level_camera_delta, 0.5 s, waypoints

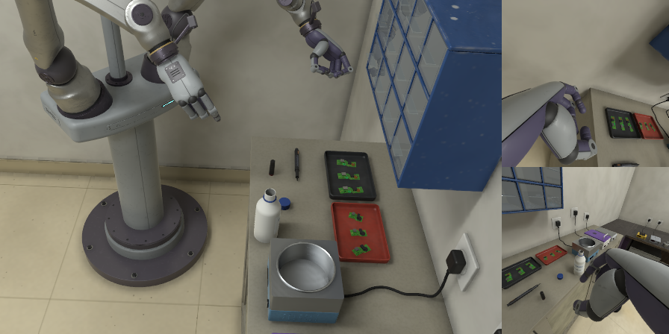R -57 728 920, 42 89 15, 33 0 -94, 15, tips 16 25 137, 25 77 138, 5 36 98, -11 30 88. L 262 817 1200, -12 50 -86, -93 -36 -8, 8, tips 17 -30 112, 25 -72 114, 5 -36 99, -11 -30 88. Camera 952, 4 70 71, 100 -5 0

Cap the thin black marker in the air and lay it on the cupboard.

R622582517457463541501t500500500i499500500m500500500r500500500 L573577460560519507501t500500500i500500500m500500500r500500500
